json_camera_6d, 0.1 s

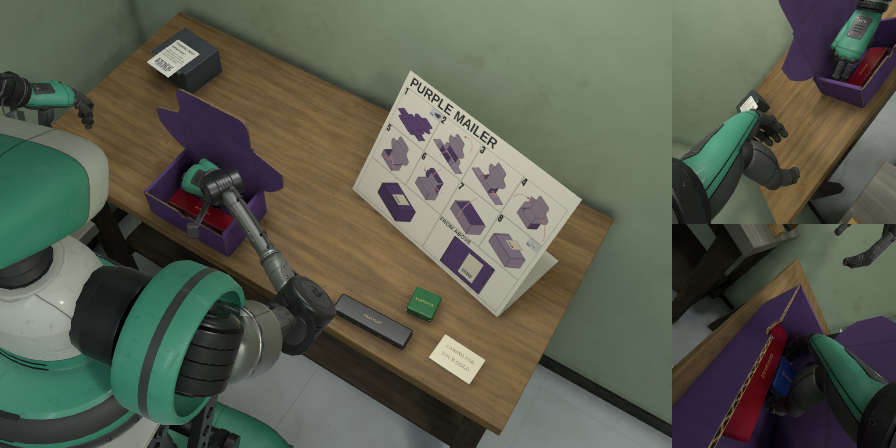R -270 -59 1567, 19 24 95, -85 -45 28, 67, tips 15 7 124, 24 90 125, 7 87 125, -10 41 62, -21 39 57. L -548 -196 1499, 1 54 84, -82 49 -30, 50, tips 15 -14 124, 21 -80 125, 4 -80 125, -13 -80 122, -27 -82 109. Base. Camera 2103, 0 -54 -84
{"right": {"position": [-0.270, -0.059, 1.567], "rotation": [-0.497, 0.860, -0.115, -0.847, -0.453, 0.279], "gripper": 0.067, "thumb": [0.015, 0.007, 0.124], "index": [0.024, 0.090, 0.125], "middle": [0.007, 0.087, 0.125], "ring": [-0.010, 0.041, 0.062], "little": [-0.021, 0.039, 0.057]}, "left": {"position": [-0.548, -0.196, 1.499], "rotation": [0.574, 0.684, -0.450, -0.819, 0.488, -0.304], "gripper": 0.050, "thumb": [0.015, -0.014, 0.124], "index": [0.021, -0.080, 0.125], "middle": [0.004, -0.080, 0.125], "ring": [-0.013, -0.080, 0.122], "little": [-0.027, -0.082, 0.109]}, "base": [0.000, 0.000, 0.000]}

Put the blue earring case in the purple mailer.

{"right": {"position": [-0.271, -0.069, 1.549], "rotation": [-0.497, 0.860, -0.114, -0.847, -0.452, 0.279], "gripper": 0.068, "thumb": [0.015, 0.007, 0.124], "index": [0.024, 0.089, 0.125], "middle": [0.007, 0.087, 0.125], "ring": [-0.010, 0.041, 0.064], "little": [-0.021, 0.039, 0.058]}, "left": {"position": [-0.548, -0.196, 1.499], "rotation": [0.574, 0.684, -0.450, -0.819, 0.488, -0.304], "gripper": 0.051, "thumb": [0.015, -0.015, 0.124], "index": [0.021, -0.080, 0.125], "middle": [0.004, -0.080, 0.125], "ring": [-0.013, -0.081, 0.122], "little": [-0.027, -0.082, 0.109]}, "base": [0.000, 0.000, 0.000]}
